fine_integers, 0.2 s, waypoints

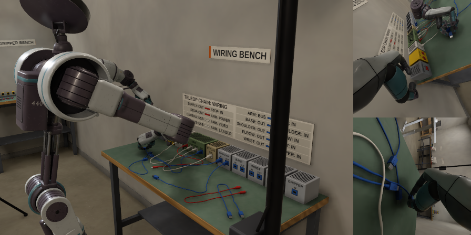R 587 340 32, 28 65 -71, -91 40 1, 3, tips 21 42 152, 24 75 154, 9 55 80. L 760 582 205, 37 10 -92, -27 96 -1, 15, tips 24 -34 133, 26 -83 135, 9 -54 93. Base. Camera -370 -1276 739, 58 77 -27, 80 -60 -2
58736,33993,3182,-13266,20454,5578,263,2150,4187,15245,2388,7481,15388,878,5499,8034,76050,58219,20485,-3829,27190,687,1460,2439,-3365,13334,2551,-8309,13548,869,-5420,9273,0,0,0

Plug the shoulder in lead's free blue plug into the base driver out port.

58733,33993,4482,-13272,20464,5595,0,2163,4575,15147,2388,7173,15300,876,5505,8025,76043,58222,20460,-3830,27192,691,1419,2488,-3384,13331,2544,-8363,13502,870,-5411,9285,6,-2,1
